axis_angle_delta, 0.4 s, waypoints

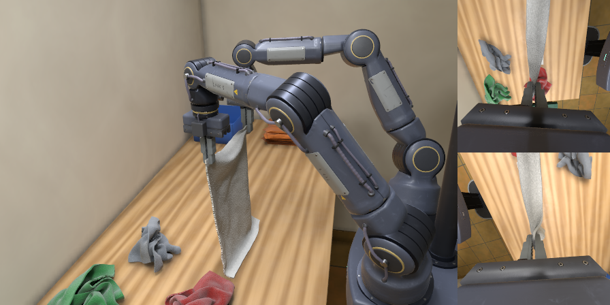R 539 -117 357, 0 0 -100, 100 0 0, 4. L 538 120 358, 0 0 -100, -100 0 0, 5. Base. Camera 29 935 809, 44 -80 -41, -89 -46 -5

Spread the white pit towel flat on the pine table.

right position: 0.0 0.0 0.0; rotation: 0.20 -0.48 -0.85 0.1; gripper: 0.6
left position: 0.0 0.0 0.0; rotation: 0.32 -0.92 -0.23 0.1; gripper: 0.4
base: 0.0 0.0 0.0
